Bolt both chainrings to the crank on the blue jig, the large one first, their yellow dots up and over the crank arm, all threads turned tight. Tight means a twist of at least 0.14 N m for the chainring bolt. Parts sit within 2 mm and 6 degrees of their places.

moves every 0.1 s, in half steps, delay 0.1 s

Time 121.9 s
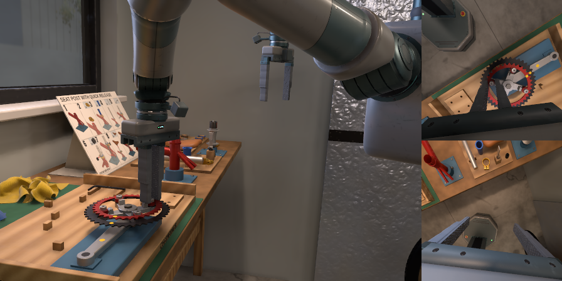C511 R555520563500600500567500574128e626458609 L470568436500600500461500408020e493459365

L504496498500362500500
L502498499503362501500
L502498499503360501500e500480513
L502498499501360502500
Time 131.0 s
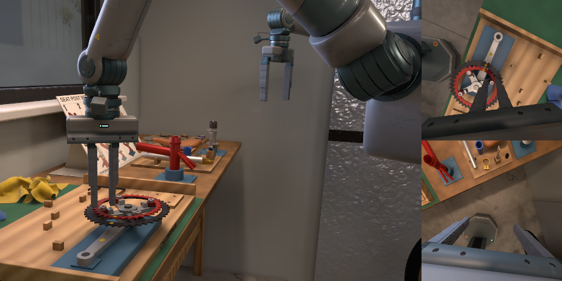C511 R555520563500600500567500574128e626458609 L449566421499600500411499455023e493428402

L503504501
hold
hold
hold
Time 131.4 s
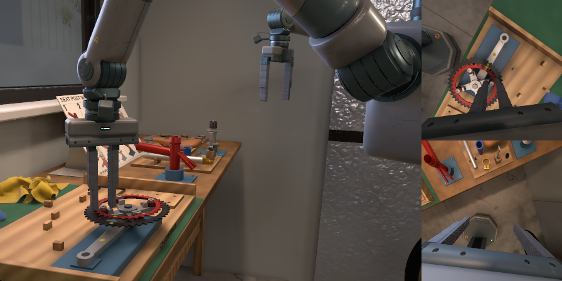C511 R555520563500600500567500574128e626458609 L449567421500600500413499451023e493429401

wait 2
L502500499502498499496
L502500499502494499478e495510489
Le495510489
L504500500
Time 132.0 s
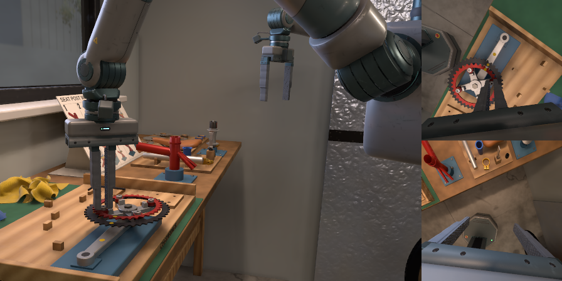C511 R555520563500600500567500574128e626458609 L449567421500600500414500450010e493430399

hold
L503500501500508500500
L504500500500546500500
L504500500500590500500
